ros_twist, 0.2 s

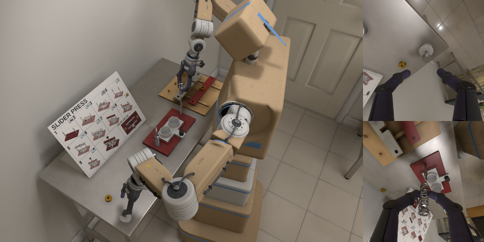R 310 -94 205, 22 23 -95, -73 69 0, 14, tips 0 -15 146, 0 16 146. L 367 488 97, 37 20 -91, -49 87 0, 56, tips 0 37 146, 0 -36 147. Base. Camera 3 922 1200, 19 -62 -76, -96 -29 0

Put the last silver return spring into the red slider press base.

right_twist: {linear: {x: -0.008, y: 0.013, z: -0.040}, angular: {x: -0.03, y: 0.01, z: 0.13}}
right_gripper: {position: 0.000}
right_thumb: {thumb_x: 0.000, thumb_y: 0.000, thumb_z: 0.000}
right_index: {index_x: 0.000, index_y: 0.000, index_z: 0.000}
left_twist: {linear: {x: 0.002, y: -0.003, z: 0.000}, angular: {x: 0.00, y: 0.00, z: 0.00}}
left_gripper: {position: 0.056}
left_thumb: {thumb_x: 0.000, thumb_y: 0.000, thumb_z: 0.000}
left_index: {index_x: 0.000, index_y: 0.000, index_z: 0.000}
cmd_vel: {linear: {x: 0.000, y: 0.000}, angular: {z: 0.00}}
